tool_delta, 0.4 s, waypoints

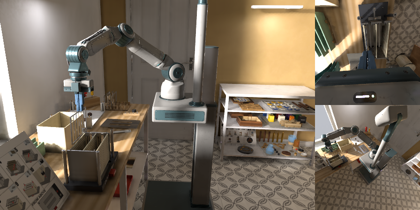R -325 318 1001, -1 100 -6, 100 1 -6, 2. Base. Camera 623, 0 29 96, 100 -1 0

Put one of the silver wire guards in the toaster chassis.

R502500513498499500498 B500500500
